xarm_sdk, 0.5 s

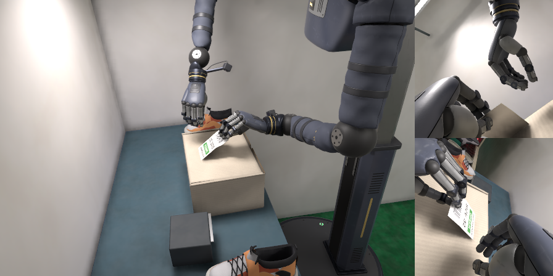R 475 -61 213, 3 0 -100, 23 97 1, 10, tips 15 34 124, 21 59 125, 4 60 125, -13 60 122, -27 62 109. L 401 21 204, 86 13 -49, -50 0 -87, 0, tips 15 -42 123, 21 -53 125, 4 -53 124, -13 -49 120, -28 -51 109. Base. Camera 440 870 718, 2 -85 -53, -100 3 -8
right.set_servo_cartesian([474.9, -61.3, 212.9, 179.5, 1.7, 167.0])
right.set_gripper_position(91)
right.move_thumb(15.2, 34.1, 124.2)
right.move_index(20.7, 59.2, 125.0)
right.move_middle(4.2, 59.5, 125.4)
right.move_ring(-12.9, 59.8, 121.9)
right.move_little(-27.2, 62.2, 109.3)
left.set_servo_cartesian([400.7, 21.4, 204.3, -119.7, 3.9, -83.8])
left.set_gripper_position(0)
left.move_thumb(15.0, -42.0, 123.0)
left.move_index(20.6, -53.3, 124.7)
left.move_middle(4.4, -52.7, 124.3)
left.move_ring(-12.6, -49.0, 120.5)
left.move_little(-28.0, -51.4, 109.3)
base.move(0.0, 0.0, 0.0)

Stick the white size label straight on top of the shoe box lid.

right.set_servo_cartesian([474.6, -61.3, 213.1, 179.5, 1.8, 167.0])
right.move_thumb(15.3, 33.9, 124.2)
right.move_middle(4.2, 58.9, 124.8)
right.move_ring(-12.9, 60.6, 121.9)
right.move_little(-27.1, 62.2, 109.3)
left.set_servo_cartesian([382.6, 19.5, 170.8, -115.3, 4.1, -83.5])
left.move_thumb(15.0, -50.2, 120.0)
left.move_index(20.3, -46.8, 122.1)
left.move_middle(4.7, -48.1, 121.8)
left.move_ring(-12.5, -48.8, 120.4)
left.move_little(-27.9, -51.4, 109.4)
base.move(-0.2, 0.0, 0.0)
